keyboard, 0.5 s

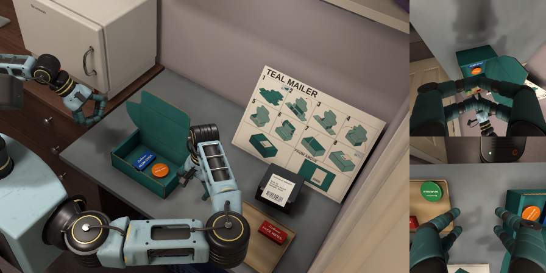R 71 1032 730, 0 100 1, -82 -1 57, 58, tips 18 -37 131, 19 37 131, -19 37 131, -19 -37 131. L -237 971 920, 64 77 -9, 53 -34 78, 0, tips 19 6 108, 19 -7 109, -19 -7 109, -19 6 108. Base. Camera 1139, 7 74 67, 100 -9 0

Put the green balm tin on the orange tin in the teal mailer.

R> d61 f17 s78
